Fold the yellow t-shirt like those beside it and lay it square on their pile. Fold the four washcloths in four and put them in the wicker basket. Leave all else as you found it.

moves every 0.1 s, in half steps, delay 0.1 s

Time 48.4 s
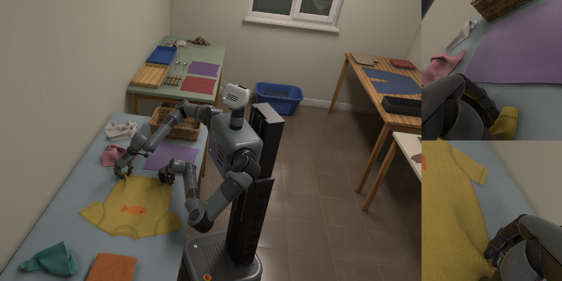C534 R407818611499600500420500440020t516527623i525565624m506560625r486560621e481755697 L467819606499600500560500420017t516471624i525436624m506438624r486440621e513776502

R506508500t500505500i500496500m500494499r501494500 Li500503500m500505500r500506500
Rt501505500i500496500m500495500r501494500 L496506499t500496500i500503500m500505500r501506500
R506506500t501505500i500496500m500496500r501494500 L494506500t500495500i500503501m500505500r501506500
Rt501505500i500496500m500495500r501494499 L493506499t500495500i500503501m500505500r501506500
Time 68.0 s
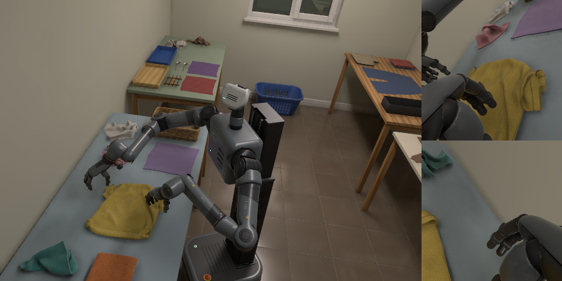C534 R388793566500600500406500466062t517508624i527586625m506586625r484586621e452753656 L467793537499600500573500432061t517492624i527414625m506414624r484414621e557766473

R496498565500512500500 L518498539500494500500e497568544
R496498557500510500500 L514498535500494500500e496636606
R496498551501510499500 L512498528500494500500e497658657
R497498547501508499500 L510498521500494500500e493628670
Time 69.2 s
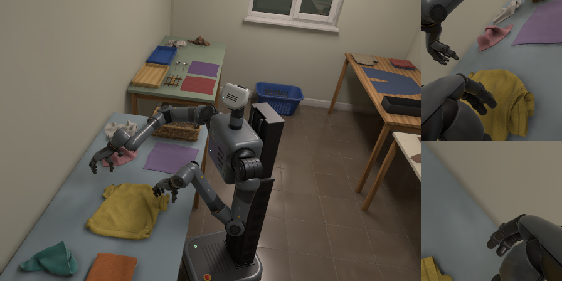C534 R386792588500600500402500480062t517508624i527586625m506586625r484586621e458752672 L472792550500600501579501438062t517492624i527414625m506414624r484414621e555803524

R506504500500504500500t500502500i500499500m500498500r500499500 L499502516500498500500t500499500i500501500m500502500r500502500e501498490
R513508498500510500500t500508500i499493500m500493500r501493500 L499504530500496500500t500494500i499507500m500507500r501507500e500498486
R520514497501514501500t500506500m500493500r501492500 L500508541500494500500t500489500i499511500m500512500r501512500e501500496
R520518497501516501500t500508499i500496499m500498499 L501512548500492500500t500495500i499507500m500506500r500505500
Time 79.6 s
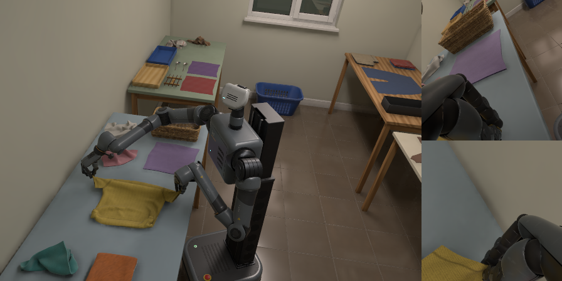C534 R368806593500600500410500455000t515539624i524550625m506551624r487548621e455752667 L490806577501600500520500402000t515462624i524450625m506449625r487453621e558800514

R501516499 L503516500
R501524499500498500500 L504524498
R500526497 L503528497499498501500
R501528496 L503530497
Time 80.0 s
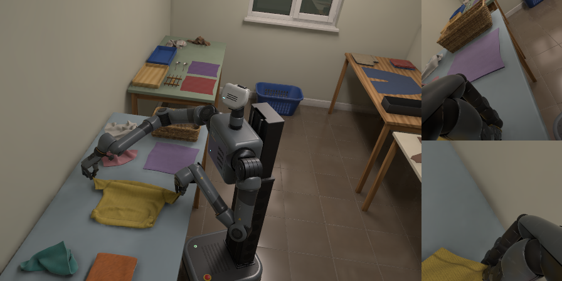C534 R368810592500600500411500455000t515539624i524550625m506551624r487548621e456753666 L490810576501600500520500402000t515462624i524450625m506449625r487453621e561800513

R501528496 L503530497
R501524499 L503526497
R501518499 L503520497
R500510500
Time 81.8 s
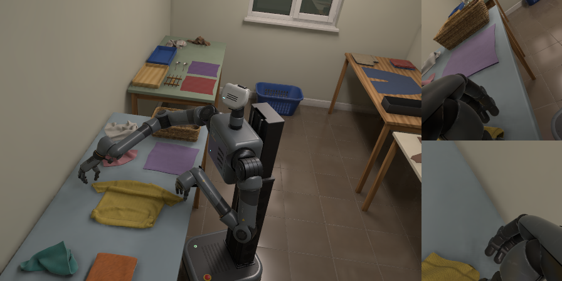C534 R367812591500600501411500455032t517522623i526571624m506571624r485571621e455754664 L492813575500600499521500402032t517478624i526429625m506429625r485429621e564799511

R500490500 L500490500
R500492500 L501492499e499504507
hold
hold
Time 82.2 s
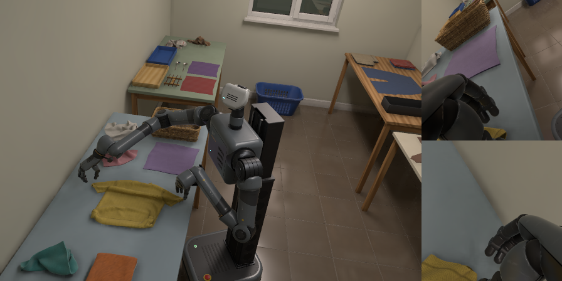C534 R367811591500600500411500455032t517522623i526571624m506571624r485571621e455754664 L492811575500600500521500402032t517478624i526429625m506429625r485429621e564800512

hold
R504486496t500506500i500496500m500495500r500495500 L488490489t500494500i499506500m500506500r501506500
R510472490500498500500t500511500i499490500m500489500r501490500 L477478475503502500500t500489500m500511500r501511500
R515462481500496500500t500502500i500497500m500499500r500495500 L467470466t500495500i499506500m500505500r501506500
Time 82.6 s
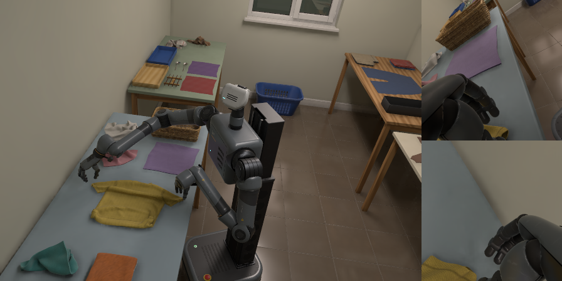C534 R368808590500600500411500454022t517528623i525567624m506566625r486566621e455753665 L490809573500600500520500402022t517472624i525434625m506435625r486434621e562800512

R521462475499494499500t501507498i500497499m500499499r500496500e495478506 L459470459t500496500i499506500m500505500r500505500
R526470470499492499500t500501500i500499500m500497500r500498500e496482504 L451476456t500498499i500502499m500501499
R532482464500490500500t500502501i500497501m500496501r500497500 L445486453t501490497i500505498m500504498
R538492454500486500500t499501501m500496501 L439494454t500499500i500501500m500501500
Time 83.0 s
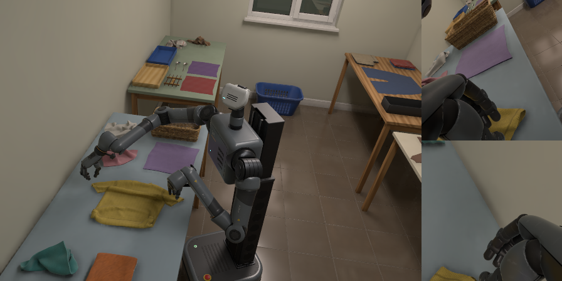C534 R373801584500600500414500449016t517531623i525564625m506562625r486562621e454750665 L479804563500600501520501402011t517466623i525439624m506439624r486439621e553798510

R542498446500484500500t500501500i500499500m500499500 L436498454t500495499i500504499m500502500
R548502441500482500500t501512497i499493498m500495498 L434500454t501490497i499507498m500503499e453488494
R551502435500482500500t500501500i500498500m500499500 L434502457t500502501i500499500m500500501
R555504431499484499500t500504499i500497499m500498499 L435502461t500501501i500499501m500500501
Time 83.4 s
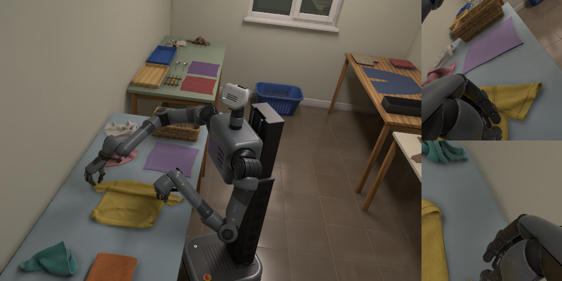C534 R383801571499600500421499439005t517538622i525559624m506559624r486561621e454752663 L465804554501600501520501402000t518460621i524444623m506442624r486439621e542796508

R556506429500484497500t499496502i500502501m500502501 L437500462t499507503i500496502m500498501
R555508431501484499500t500497501m500501500 L440500468t499504501i500498501
R551506435500486500500 L446500473
R545506444500490500500 L454500479t500501500
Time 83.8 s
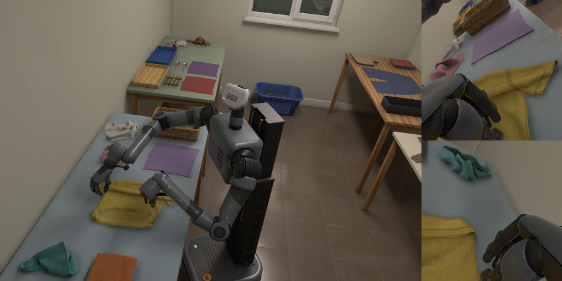C534 R395803557500600500428500430010t517534624i525561625m506560624r486561621e453755656 L452804546501600501520501402010t517467624i525440625m506440625r486439621e533791506

R536506454500492500500 L464500485
R520504473e497498486 L480500492
L494498497
hold
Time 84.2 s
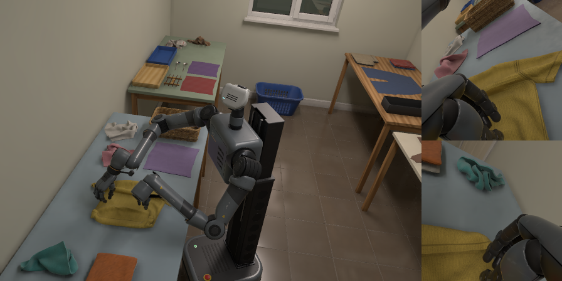C534 R400804550500600500431500428011t517533624i525561625m506560624r486561621e452755652 L447804544500600501520501402010t517467624i525440625m506440625r486439621e529789505

hold
hold
hold
R497506500 L506506503
R496512502500498500500 L510512507
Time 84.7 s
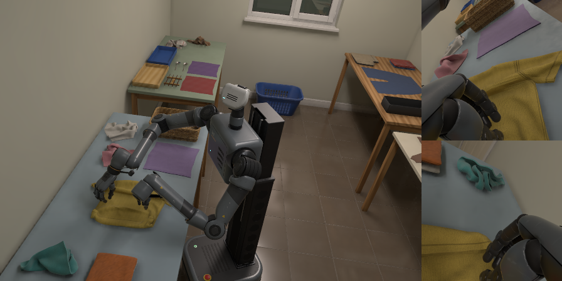C534 R400804550500600500431500428011t517533624i525561625m506560624r486561621e452755652 L447804544500600501520501402010t517467624i525440625m506440625r486439621e530789505

R496516502 L513516510
R493518502 L514516508
R492522500 L514520508
R493524499 L513522507
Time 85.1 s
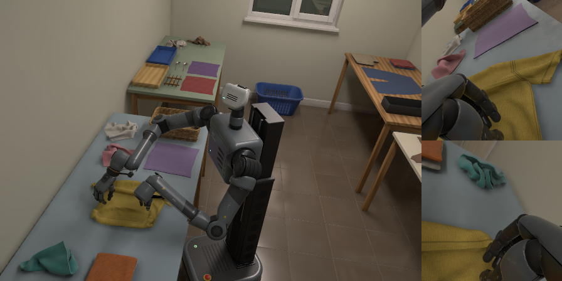C534 R399807551500600500431500427011t517533624i525561625m506560624r486561621e453757651 L450807546500600501520500402010t517467624i525440625m506440625r486439621e533791506

R494526500 L511526503e516512509
R496526499 L508528500
R497528494 L506530500
R498530490 L501532496
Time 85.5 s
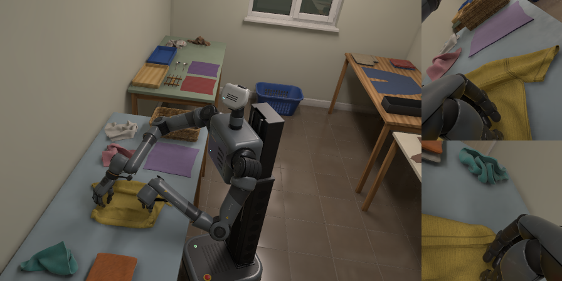C534 R397813550500600500432500427011t517533624i525561625m506560624r486561621e453759650 L452813547500600501520501402010t517467624i525440625m506440625r486439621e536793507

R498524484499500501500 L498528487
R498514479 L498518482
R496506475497500503500 L498508476
R496500469496500504500 L496502469
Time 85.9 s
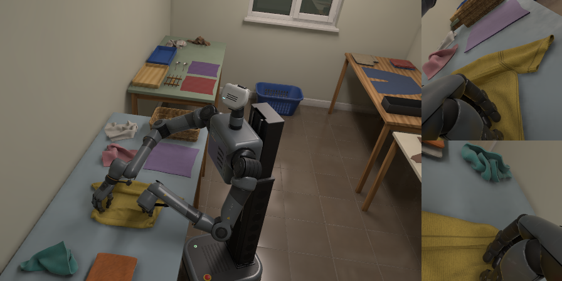C534 R397817546500600499432499427011t517533624i525561625m506560624r486561621e454761645 L452818544500600501520501402010t517467624i525440625m506440625r486439621e538793506

R495500468496500504500 L495500462
R495500465496500504500 L496500458
R495500462496500504500 L496500455
R495500462496500504500 L497500453
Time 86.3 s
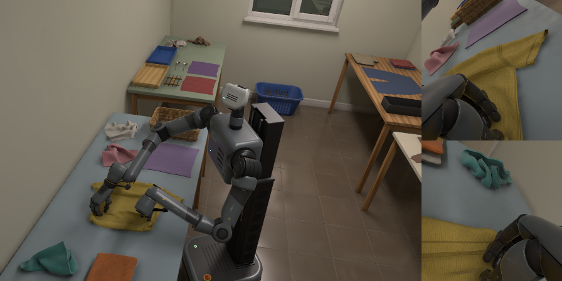C534 R396817539497600496432495427011t517533624i525561625m506560624r486561621e454762639 L451818535500600501520501402010t517467624i525440625m506440625r486439621e538792503

R495500462496500504500 L496500452
R495500465496500504500 L496500455
R495498465495500506500 L496500458
R495500468495500506500 L496500460
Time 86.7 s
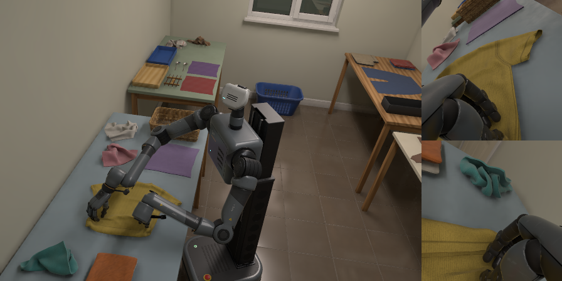C534 R395817531494600493432491427011t517533624i525561625m506560624r486561621e455763632 L450818525500600501520501402010t517467624i525440625m506440625r486439621e537790500

R496500466495500506500 L498500462
R496500466495500506500 L498500462
R496500469495500506500 L496500463
R496500472493500504500 L495500465
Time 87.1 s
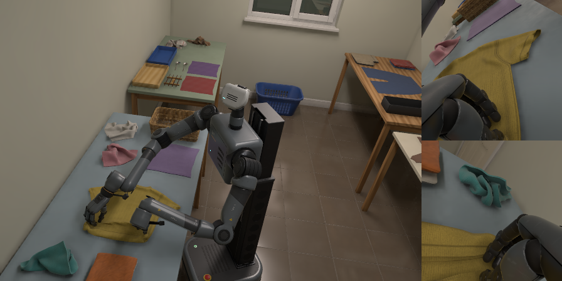C534 R394817524490599490433486428011t517533624i525561625m506560624r486561621e456763626 L450818517500600501520501402010t517467624i525440625m506440625r486439621e537788497

R496498472493500504500 L498500468
R495498473495500506500 L499500469
R498500473496500504500t499500500 L498500470
R498500476496500504500 L498500473
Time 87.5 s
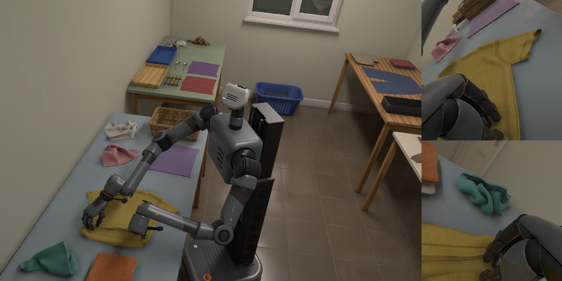C534 R393817518487598485433480428011t517533624i525561625m506560624r486561621e458764621 L449818510500600501520501402010t517467624i525440625m506440625r486439621e536786495

R498500479496500504500 L498498476
R498500482496500504500 L498500479
R498500484t501500500 L498500482
R498500487497500503500 L498500484
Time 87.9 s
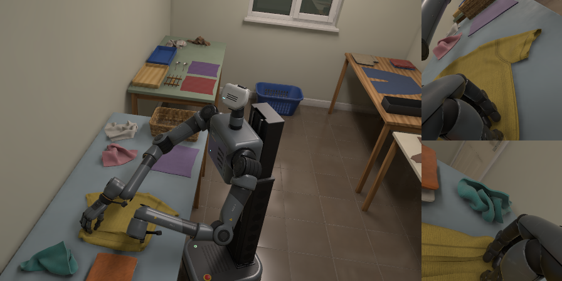C534 R392817513484597483434477429011t516533624i525561625m506560624r486561621e460764616 L449818505500600501520501402010t517467624i525440625m506440625r486439621e535784494

R498500493t501501500 L500500492
L500500497
hold
hold
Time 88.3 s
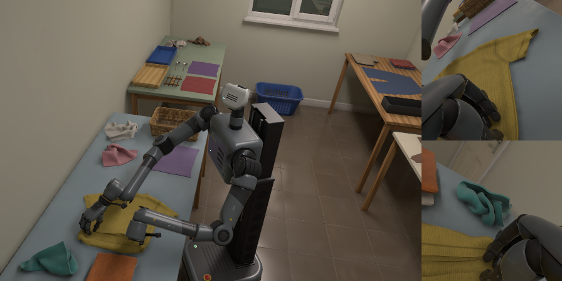C534 R392817512483597482434475429010t517534624i525561625m506560624r486561621e460764616 L449818503500600501520500402010t517467624i525440625m506440625r486439621e535784493

hold
R501490501501500499500t500494499i500505499m500505500r500505500 L502488504499498501500t500506500i501495500m500495500r500495500
R503478506504502496500t500487499i501510500m500511500r499509500e487484507 L503476508499496501500t500511500i501489500m500489500r499489500
R502470510505504494500t500486499i501512500m500512500r499512500e486480512 L503470508499490501500t500512500i501488500m500488500r499488500
R502468513505506494500t500491500e486482512 L504470507500484500500
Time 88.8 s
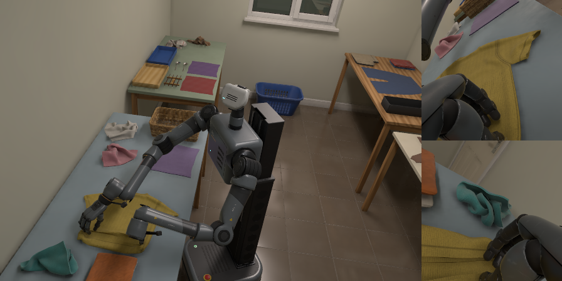C534 R392814512485598484433478429026t517525623i525568625m506567624r486567621e458762617 L449815504500600500522500403025t517474624i525432625m506432625r486432621e536784493

R503470511505508494500t500497501 L504468504500478500500
R502470513505510494500i500501500 L504468504500474500500
R500472514505512494500 L506470503500472500500e516512509
R499474516507512493500 L506474503500472500500
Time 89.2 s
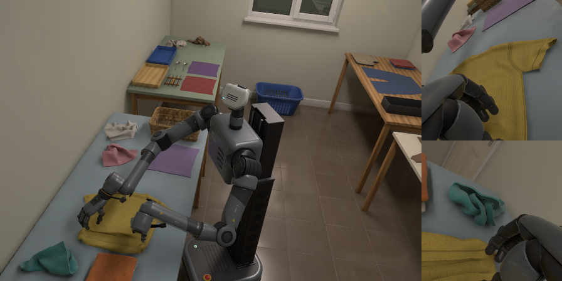C534 R393808515488599489428484433037t517520624i526573625m506573624r485574621e456759619 L450808505499600499539500408036t517479624i526427625m506427625r485426621e540786494

R499480513507510493500 L507478501500474500500
R497486511505510494500 L508484500501476499500
R497490509504510496500 L507490498501480499500
R496494507503508497500 L504492498500486500500
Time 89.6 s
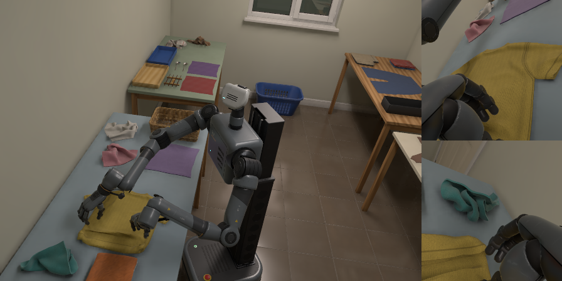C534 R392804518492599493422490439037t517520624i526573625m506573624r485574621e455757618 L451804505500600500556500417036t517480624i526427625m506427625r485426621e544788495

L503496500500492500500
R500500503
hold
hold
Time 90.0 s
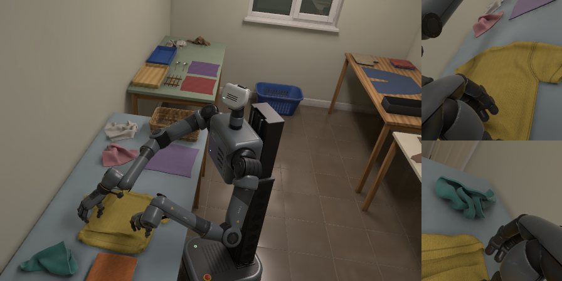C534 R392804519493600495420491441037t517520624i526573625m506573624r485574621e455757618 L452803505500600500560500420036t517480624i526427625m506427625r485426621e545789495

R507500513501502499500 L498502496500494500500
R516500526503504497500 L500502492499488499500
R522500538503508497500 L500502489499482499500
R527498545501510496500 L500502486500478500500
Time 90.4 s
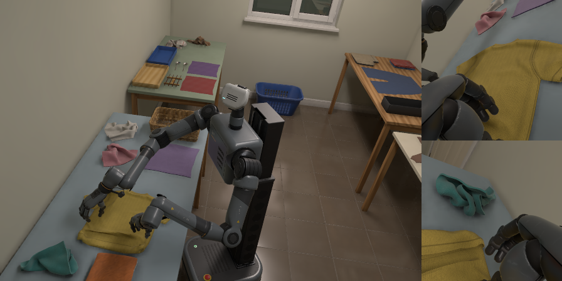C534 R394804523494600496419493442037t517520624i526573625m506573624r485574621e455758624 L451804504500600500565499424036t517480624i526427625m506427625r485426621e546789496

R532500550501510496500 L498504484500476500500
R538500553503510494500 L498506484500474500500
R543500557505512494500e499510557 L498506484500470500500
R546500562505512494500 L498506484500468500500
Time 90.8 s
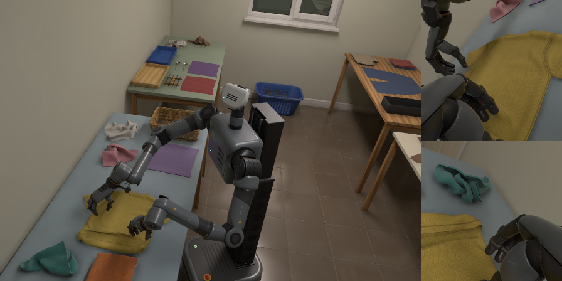C534 R402804534497600497414496449037t517520624i526573625m506573624r485574621e454762636 L451805501500600500578500437036t517480624i526427625m506427625r485426621e549791497

R553500566504514496500 L498508487499472501500
R556500569503518494500 L500508492499476501500
R563504573501522496500 L500508494500480500500
R570508577501524499500 L500508494500484500500
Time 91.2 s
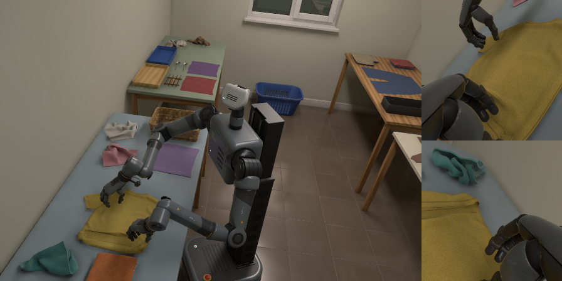C534 R413803548500600499408499460037t517520624i526573625m506573624r485574621e457766650 L451807498500600500589500454036t517480624i526427625m506427625r485426621e552793499

R573512577503524500500e526518563 L500508494500488500500
R571514573503524500500 L500510494500488500500
R564516560501522499500 L500512497500490500500
R552520549501522499500 L499514499500490500500
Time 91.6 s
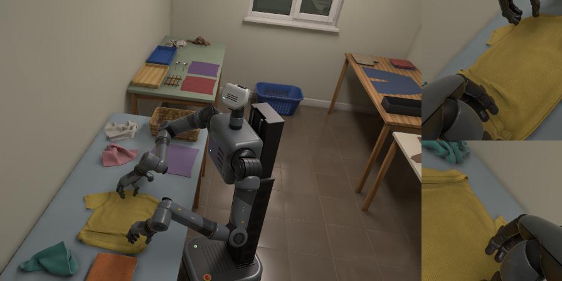C534 R428806564499600499403499476037t517520624i526573625m506573624r485574621e464771662 L451809497500600500593500463036t517480624i526427625m506427625r485426621e553794501

R539524534501518499500 L499516499499492499500
R528528523501512499500 L500522500499494499500
R517536514501506499500 L500532500500496500500
R510540507 L501538499
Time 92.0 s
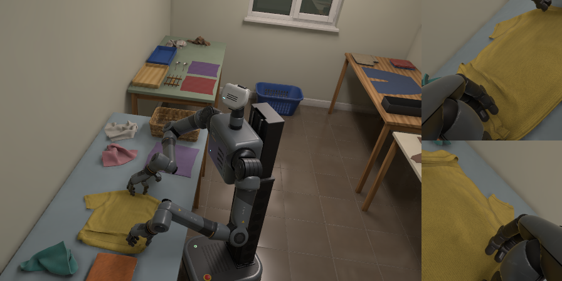C534 R435811571500600500401500488037t517520624i526573625m506573624r485574621e468775666 L450813497500600500595499468036t517480624i526427625m506427625r485426621e554795503

R504528504 L501526499
L500510500
hold
hold
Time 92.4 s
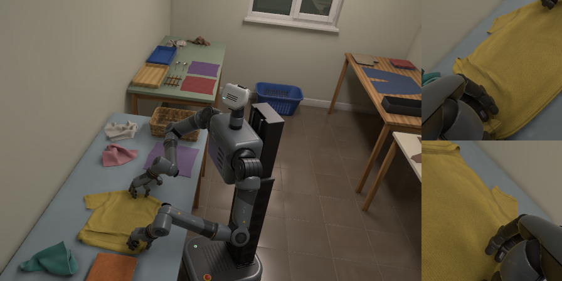C534 R436816572500600500401500488037t517520624i526573625m506573624r485574621e469776666 L450817497500600500595500468036t517480624i526427625m506427625r485426621e555796503

hold
R501500499 Lt500496500i500503500m500503500r500504500
R500502500 Lt500494500i500505500m500505500r501506500
R500504500e496496499 L500498500i500505500m500505500r501506500
R500504500 Lt500495500i500505500m500505500r501506500
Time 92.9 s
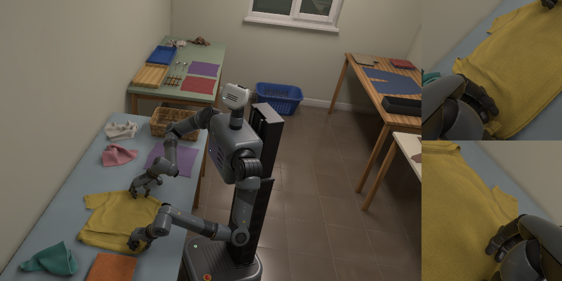C534 R436817572500600500401500488037t517520624i526573625m506573624r485574621e469775666 L450817497500600500595500468027t517475624i526431625m506431625r486432621e555796503

R500504500 L500498500t500496500i500505500m500505500r501506500
R500504500 Lt500496500i500505500m500505500r501506499
R500504500 Lt500496500i500505500m500505500r501506499
R500504500 Lt500496500i499505500m500505500r501506500
